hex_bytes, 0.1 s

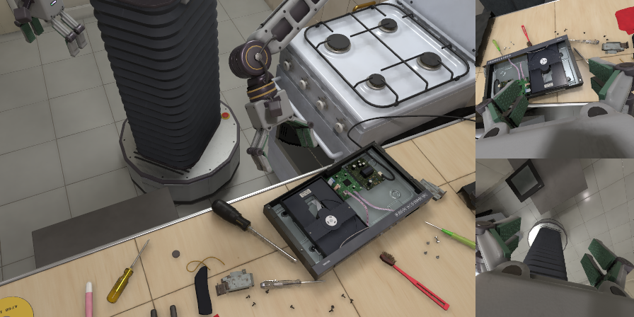R -419 617 773, 0 100 0, -92 0 38, 112. L 122 729 525, 39 71 -59, -84 0 -55, 112. Camera 891, 1 81 58, 100 -1 0

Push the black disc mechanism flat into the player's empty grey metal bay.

done
